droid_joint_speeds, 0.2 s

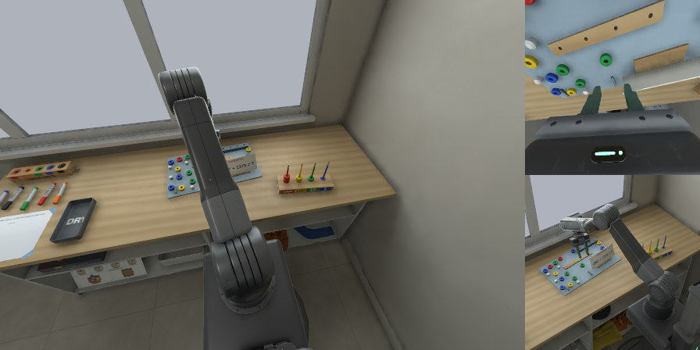R joints -13 66 51 8 87 17, 633 92 109, -42 4 -91, -11 -99 1, 42. Torso joints 485. Base. Head -11 49. Camera -90 -14 764, 64 -13 -76, -20 -98 0

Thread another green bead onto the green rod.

[-0.07, 0.31, -0.14, 0.03, -0.18, 0.03, 0.62, 0.001, 0.000, 0.000, 0.00, 0.00, 0.00]
